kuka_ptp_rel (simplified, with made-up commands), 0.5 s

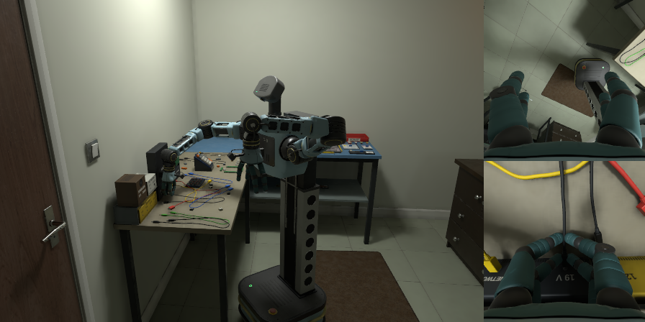R joints 88 63 -105 90 84 -71 -25, 513 -378 835, 7 -5 -100, 59 81 0, 0, tips 19 -8 130, 19 8 129, -19 10 130, -19 -10 130. L joints -5 120 21 103 123 -96 111, 409 369 1137, 0 0 -100, -1 -100 0, 112, tips 19 66 131, 19 -66 131, -19 -66 131, -19 66 131. Torso joints 674. Base. Camera 977 1369 1600, -44 -84 -31, -88 47 -1

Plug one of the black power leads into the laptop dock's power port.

R: PTP_REL {A1 -0.63, A2 -1.33, A3 0.13, A4 -3.08, A5 -0.52, A6 1.06, A7 -1.45}
L: PTP_REL {A1 -0.77, A2 0.58, A3 0.34, A4 -0.38, A5 0.28, A6 0.30, A7 -0.04}
